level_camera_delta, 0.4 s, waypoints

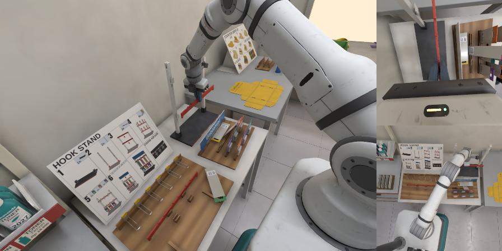R 16 488 787, 12 98 16, 82 -1 -57, 5. Base. Camera 1415, -5 64 76, 100 8 0

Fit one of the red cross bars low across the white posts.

R469507531501500500496 B500500500
